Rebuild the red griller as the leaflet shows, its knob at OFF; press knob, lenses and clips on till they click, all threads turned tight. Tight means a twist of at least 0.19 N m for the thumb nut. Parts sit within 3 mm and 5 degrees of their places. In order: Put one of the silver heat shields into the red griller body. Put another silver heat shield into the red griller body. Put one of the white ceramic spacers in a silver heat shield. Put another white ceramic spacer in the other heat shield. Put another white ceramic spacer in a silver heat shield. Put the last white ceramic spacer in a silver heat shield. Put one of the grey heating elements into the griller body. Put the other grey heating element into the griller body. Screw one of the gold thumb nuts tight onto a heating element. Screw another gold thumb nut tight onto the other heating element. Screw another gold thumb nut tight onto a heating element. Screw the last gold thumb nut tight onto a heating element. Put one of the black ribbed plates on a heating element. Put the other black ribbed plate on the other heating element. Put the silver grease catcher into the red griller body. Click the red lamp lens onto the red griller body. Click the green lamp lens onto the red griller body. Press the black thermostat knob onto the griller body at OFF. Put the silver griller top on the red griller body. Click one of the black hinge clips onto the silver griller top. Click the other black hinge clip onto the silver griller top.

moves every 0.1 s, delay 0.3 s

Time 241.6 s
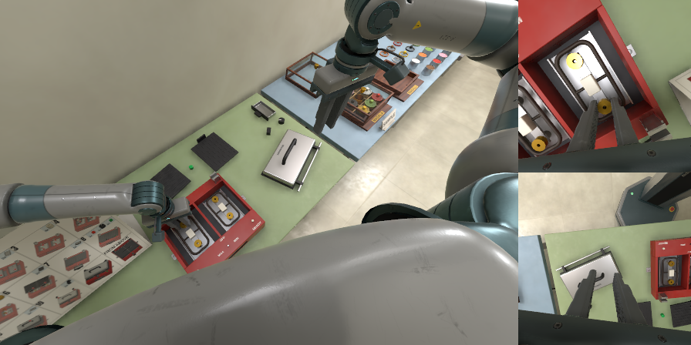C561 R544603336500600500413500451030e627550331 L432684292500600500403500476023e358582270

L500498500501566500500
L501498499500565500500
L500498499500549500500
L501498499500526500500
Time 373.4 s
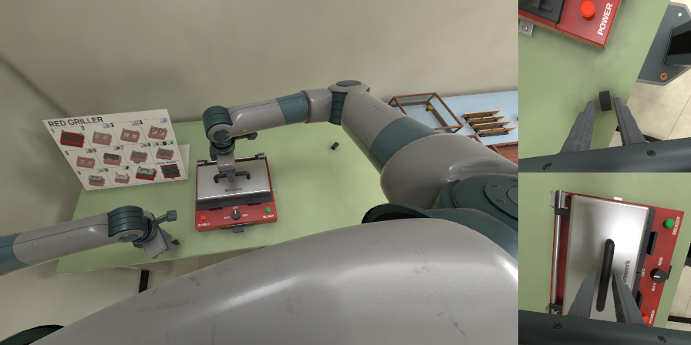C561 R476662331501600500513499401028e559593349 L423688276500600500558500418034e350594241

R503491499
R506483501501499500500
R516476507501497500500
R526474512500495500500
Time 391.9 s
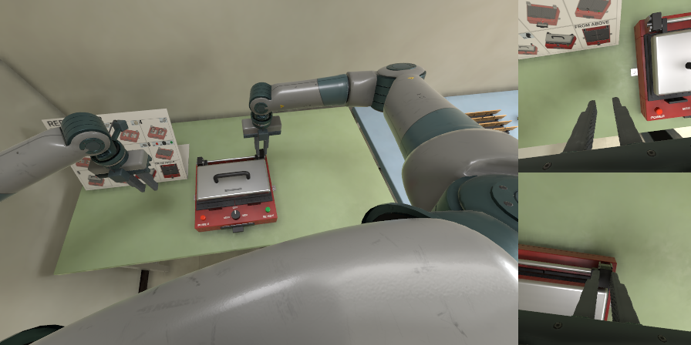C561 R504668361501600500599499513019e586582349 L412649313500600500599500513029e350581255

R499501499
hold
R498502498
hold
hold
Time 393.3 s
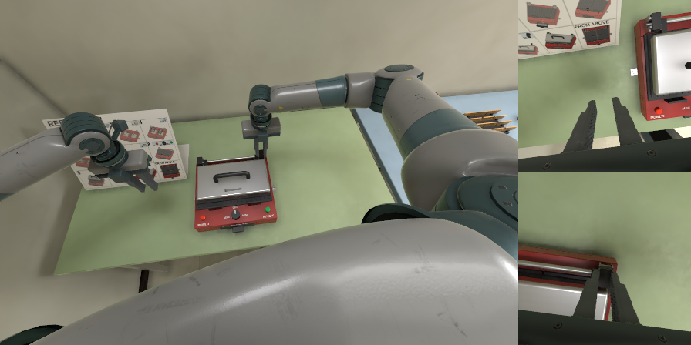C561 R503670361501600500599499513019e585583348 L412649313500600500599500513029e350581255

R501500498
R501502499
R501503499
R501505499
R501507499
R501509499
hold
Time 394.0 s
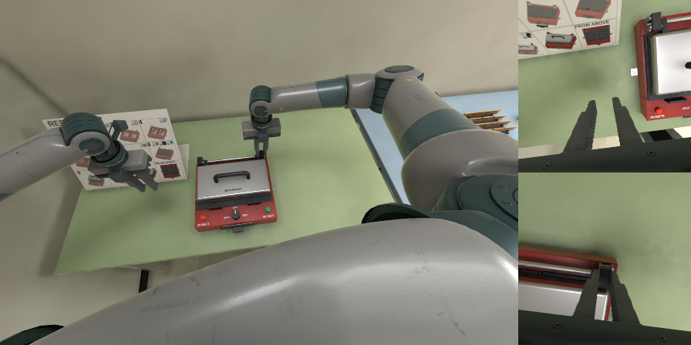C561 R503670361500600500599500513019e585583348 L412649313500600500599500513029e350581255

hold
R500506498
R500503498
R500500498
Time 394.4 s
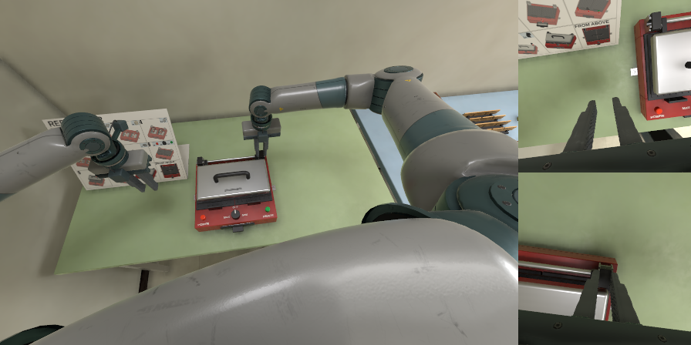C561 R503671362500600500599500513019e585584349 L412649313500600500599500513029e350582255

R500497498
hold
hold
R500497498500500500510
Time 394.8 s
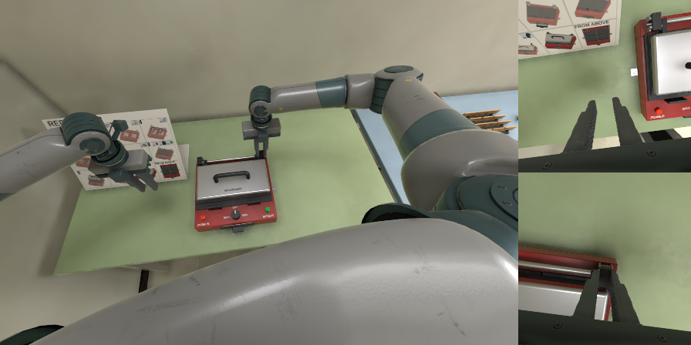C561 R503670361501600500599499513019e585583348 L412649313500600500599500513029e350581255

hold
hold
R501499500
hold
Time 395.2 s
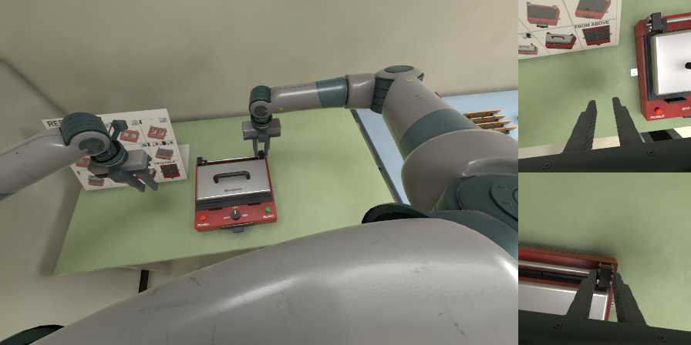C561 R503670361500600500599500513029e585583348 L412649313500600500599500513029e350581254

hold
R501498499
R503489497
R506479495
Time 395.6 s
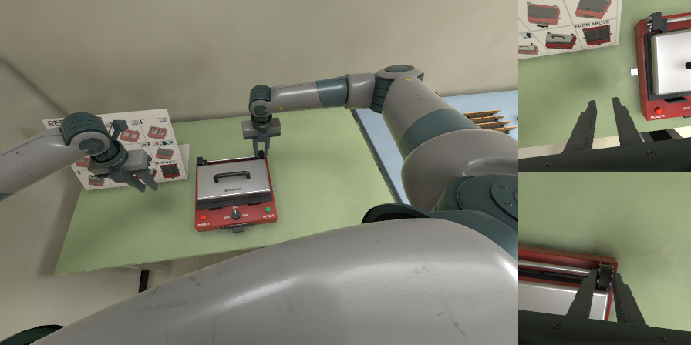C561 R503670361501600500599499513029e585583348 L412649313500600500599500513029e350581255

R515468490
R524464484
R533464478
R537467475500500501500
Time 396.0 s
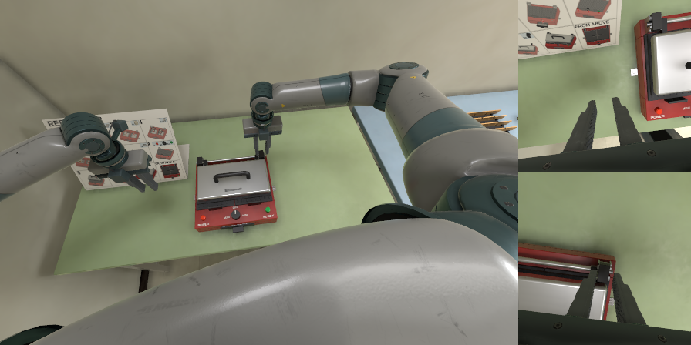C561 R505665360500600500599500513029e587581348 L412649313500600500599500513029e350581255

R534473477
R527479482
R516488489
hold
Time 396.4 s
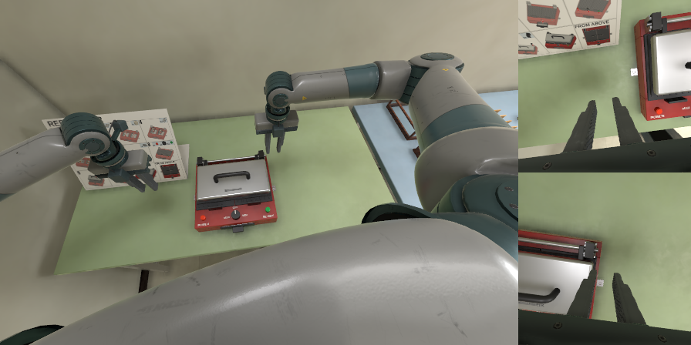C561 R516653353500600501599500513029e598575346 L412649313500600500599500513029e350581255

hold
R500499499
hold
hold
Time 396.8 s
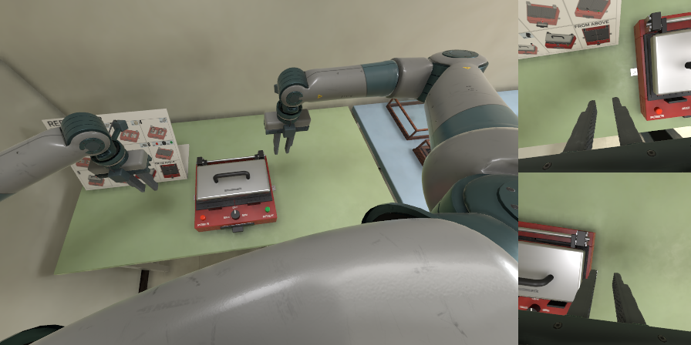C561 R521649350499600500599501513029e606571343 L412649313500600500599500513029e350581255

hold
hold
hold
hold
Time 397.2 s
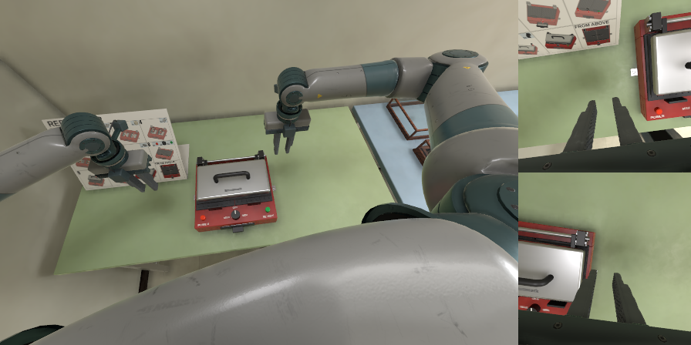C561 R521649349500600500599500513029e606571343 L412649313500600500599500513029e350581255

hold
hold
hold
hold
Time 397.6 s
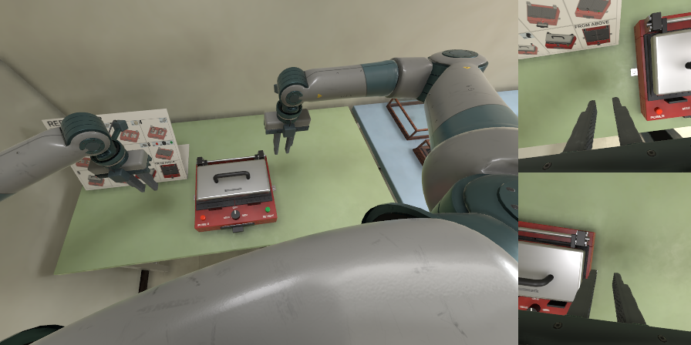C561 R521649349500600500599500513029e606571343 L412649313500600500599500513029e350581255

done
